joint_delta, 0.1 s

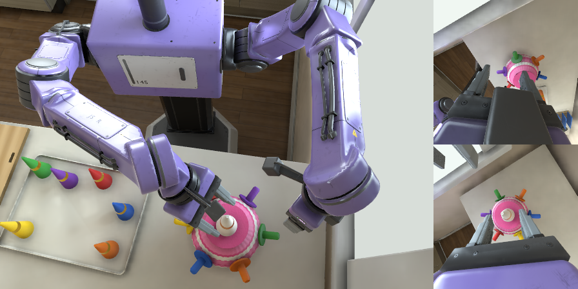R joints 126 -8 82 49 106 87 -32, 528 182 285, 19 48 -86, 91 -42 -4, 56. L joints 161 23 14 69 14 -118 95, 514 341 299, 0 0 -100, 78 -62 0, 67. Torso joints 666. Base. Camera 642 190 927, -38 -3 -93, -5 100 -1

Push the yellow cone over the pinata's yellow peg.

R519589487585496535478497 L495440486492554510609493 B500500500
